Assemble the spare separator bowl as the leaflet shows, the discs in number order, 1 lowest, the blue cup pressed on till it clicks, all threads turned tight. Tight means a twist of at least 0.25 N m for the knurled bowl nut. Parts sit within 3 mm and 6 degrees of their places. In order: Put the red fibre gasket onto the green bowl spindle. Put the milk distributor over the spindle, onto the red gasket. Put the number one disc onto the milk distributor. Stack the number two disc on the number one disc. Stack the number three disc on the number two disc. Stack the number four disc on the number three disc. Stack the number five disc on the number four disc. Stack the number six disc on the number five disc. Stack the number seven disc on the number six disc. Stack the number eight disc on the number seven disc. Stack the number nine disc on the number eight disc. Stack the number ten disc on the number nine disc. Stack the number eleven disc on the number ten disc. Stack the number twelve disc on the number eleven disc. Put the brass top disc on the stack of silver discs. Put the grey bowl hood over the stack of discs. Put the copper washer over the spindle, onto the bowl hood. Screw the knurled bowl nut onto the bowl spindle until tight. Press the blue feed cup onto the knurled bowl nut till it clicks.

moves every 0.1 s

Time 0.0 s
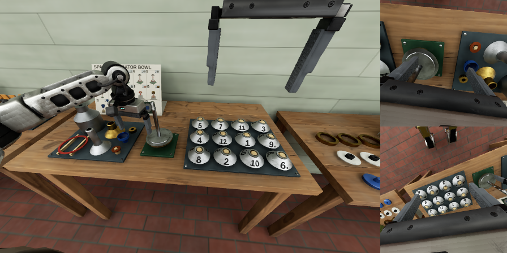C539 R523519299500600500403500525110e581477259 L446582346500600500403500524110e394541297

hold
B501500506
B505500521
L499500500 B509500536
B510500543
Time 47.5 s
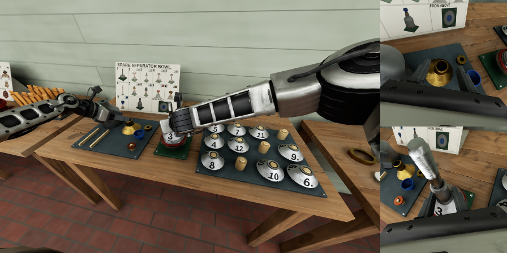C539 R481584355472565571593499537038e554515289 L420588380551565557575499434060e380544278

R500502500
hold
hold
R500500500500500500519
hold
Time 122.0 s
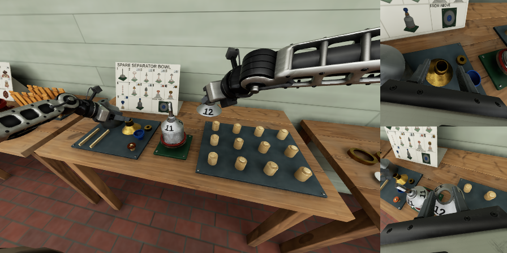C539 R515550353472565571593500537038e589499273 L420588380551565557575499434060e380544278

R459467503
R457473503
R454482503
R451491503e456495511
R453502503
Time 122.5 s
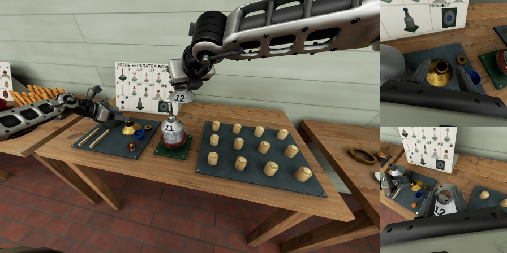C539 R490540355472565571593500537038e569494279 L420588380551565557575499434060e380544278

R460514502
R473522501
R488523501
R498517500
R501509500
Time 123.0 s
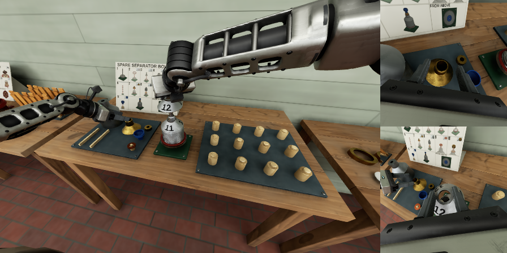C539 R481549356472565571593500537038e558498283 L420588380551565557575499434060e380544278

hold
hold
hold
R501512499
R501525497
R500534498499500500500e497512506
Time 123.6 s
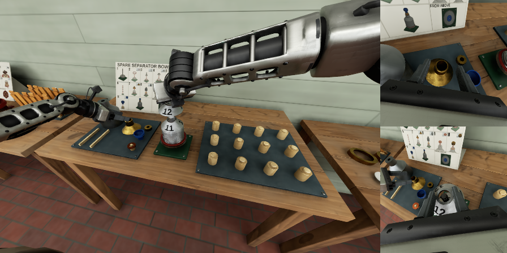C539 R481555355472565571593500537038e558500284 L420588380551565557575499434060e380544278

R500534499e496513506
R500528499
R500520500
R500515500
R500512500
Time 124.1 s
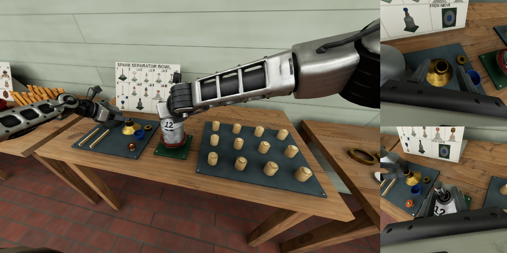C539 R481569355472565570593500537038e557507287 L420588380551565557575499434060e380544278

R500507500
R500502500
hold
hold
R500500500500500500520 L502506504
L505513507
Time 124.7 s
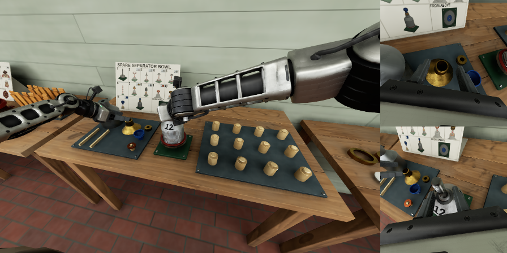C539 R481571355472565570593500537056e557508288 L420589381551565557575499434060e380544279

R500501500 L506517508500499500500
R501500498 L505517507
R505496489 L503514504
R510492479 L501511501
R519489469e523480490 L501506500
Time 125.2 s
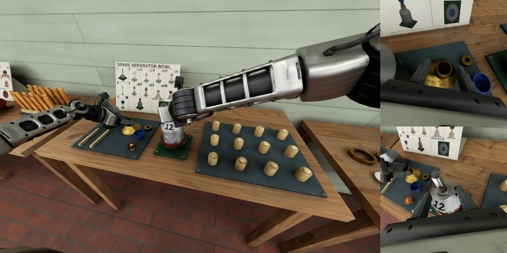C539 R483569350472565570593500537058e560506286 L422597383550565557576499435060e383549281

R528489464 L500502500
R539491467
R546495473e546488481
R550497476e547491477
R550497477e548495474
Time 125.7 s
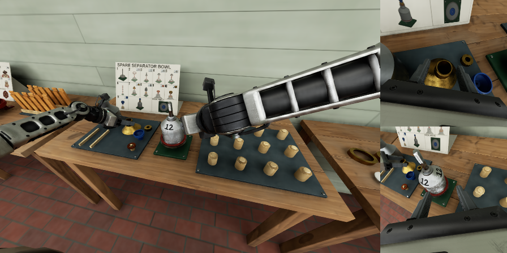C539 R503565333471565571593500537058e582498277 L422598383550565557576499434060e383549282

R550497479e547496470
R547498481e543498468
R537498484e533500472
R525499489e523500479
R512500495
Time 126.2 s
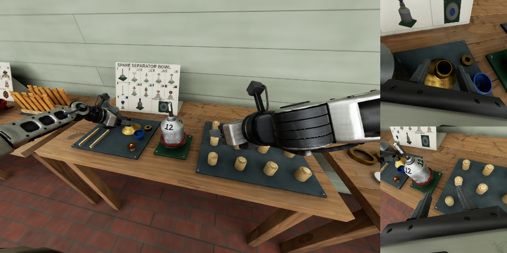C539 R525564324471565571593501537058e601498262 L422598383550564558576499434060e383549282

R504500499
hold
hold
L500500500501500501460
L500500500501500501460
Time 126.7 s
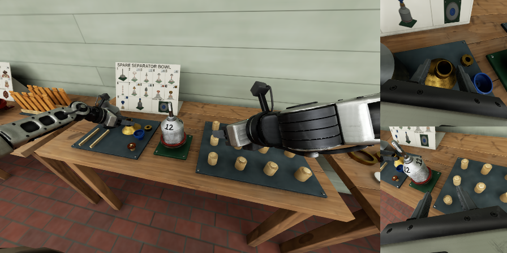C539 R526564323472565570593500537058e602498261 L422598383550564558576500435042e383549282

L500500500500500500460
L500500500500500500465
L500498500
L501487500500501500500
L504474499
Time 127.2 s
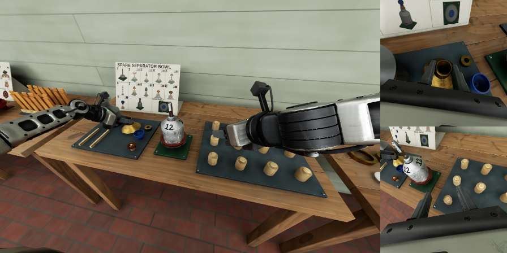C539 R526564323472565570593500537058e602498261 L422596383550565558575500434035e383548281

L514464494500501500500
L524460489
L531459486500502500500
L534459485
L535459484500502499500
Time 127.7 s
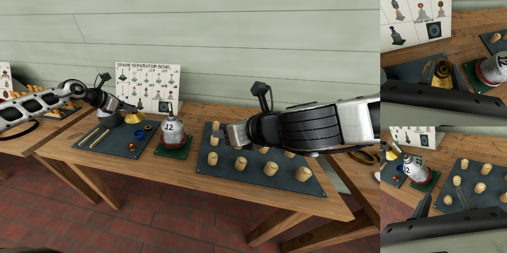C539 R526564323472565570593500537058e602498261 L437573377551565556574501432035e380541279

L535459484500502499500
L535459484
L536459485499502500500
L535459485
L536460484500502499500
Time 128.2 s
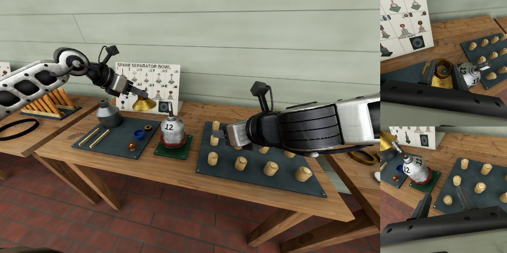C539 R526564323472565570593500537058e602498261 L456551368553565554572500430035e383539284

L538463483500502499500
L541469482500502500500
L544481480500502500500
L544492480500502500500
L536499484e515499516
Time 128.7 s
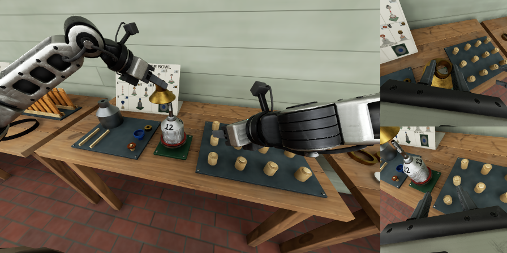C539 R526564323472565570593500537058e602498261 L478540357555565552569500428035e392538295

L526502488500501499500e510499510
L513502493500501499500
hold
hold
hold
L500509500
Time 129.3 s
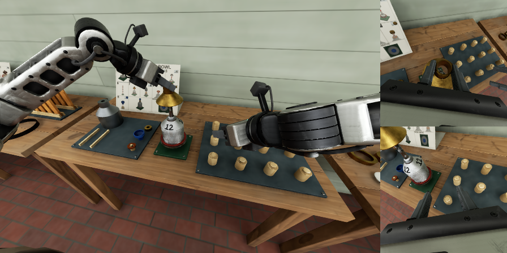C539 R526564323472565570593500537058e602498261 L483541355556565552569499427035e394538298

L500521499500500501500
L500532499
L499538500
L499537500
L500532499
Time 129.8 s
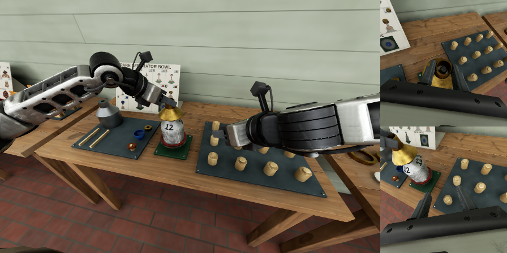C539 R526564323472565570593500537058e602498261 L483557355555565552569500427035e391543294

L500524499
L500517500
L500513500
L500512500
hold
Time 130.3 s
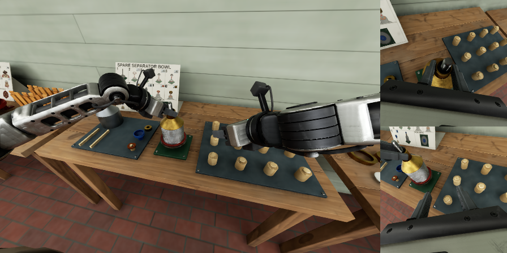C539 R526564323472565570593500537058e602498261 L483567355555565552569500427035e390546292

L500502500
hold
hold
L500501500500500500537
hold
hold
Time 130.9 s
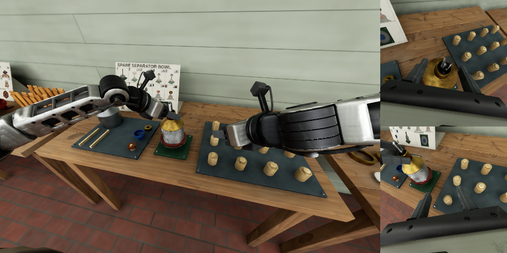C539 R526564323472565570593500537058e602498261 L483568355555565552569500427072e390547292

hold
L495497496
L487492488
L475489485500499500500
L462489489500497500500
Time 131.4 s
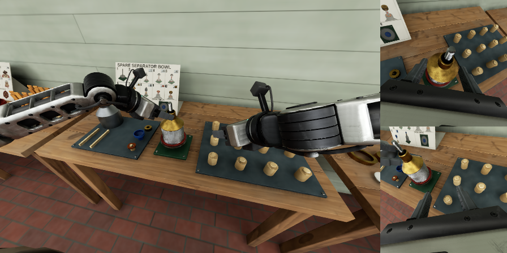C539 R526564323472565570593500537058e602498261 L475564350555565553569500428072e385543287

L454493500500495500500
L451499514500494500500
L450502525500492500500
L449504528500491500500
L449504527500492500500
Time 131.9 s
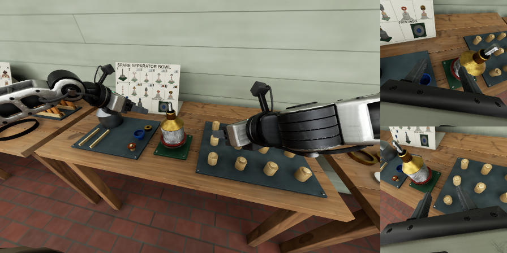C539 R526564323472565570593500537058e602498261 L448564360547565560578500438072e376535273

L449504527500492500500
L449503527501491500500
L449503527501491501500
L449503527500492501500
L450504527500492500500
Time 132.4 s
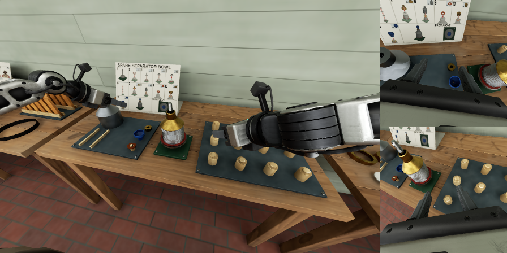C539 R526564323472565570593500537058e602498261 L421566375538565566587500451072e376534271

L450504527500491500500
L449503527500491500500
L450503526500491500500
L452503525501492500500e507505516
L458503522500493501500
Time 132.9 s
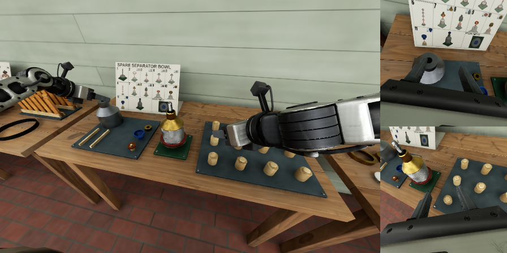C539 R526564323472565570593500537058e602497261 L394567389528564571593500464072e379537277

L468501517500494501500
L481502510500496500500
hold
hold
L500500500
